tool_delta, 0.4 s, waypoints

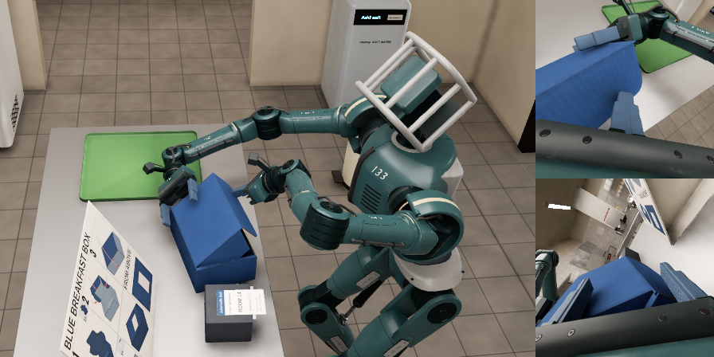R -148 1213 1350, 18 4 -98, -65 76 -8, 100. L 6 1167 1381, -66 65 39, 50 -1 87, 0. Base. Camera 2171, 5 63 78, 100 -7 0

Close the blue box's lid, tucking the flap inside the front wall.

R494501500500500490499 L488482529500500500500 B500500500
